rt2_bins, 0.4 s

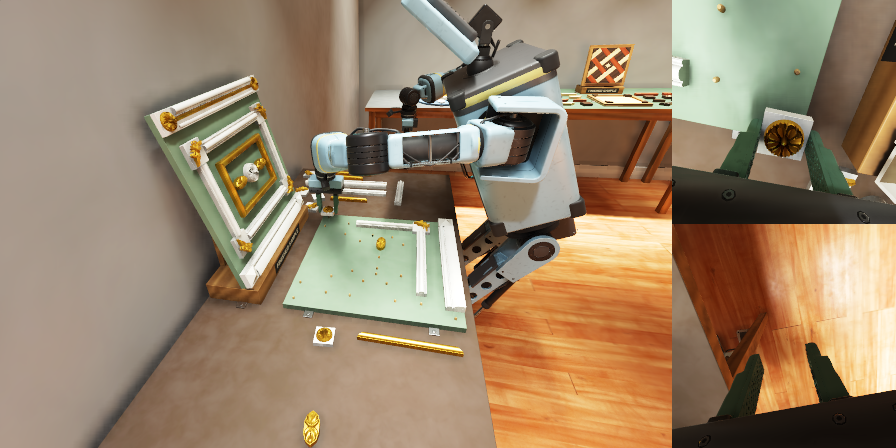R 299 -452 98, 0 0 -100, 3 -100 0, 44. L 543 120 51, -1 0 -100, 100 0 -1, 44. Base. Camera 285 1068 623, 20 -82 -54, -98 -21 -5

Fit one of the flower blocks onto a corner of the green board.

0 128 128 128 128 128 128 152 127 129 126 126 126 128 175 128 128 128
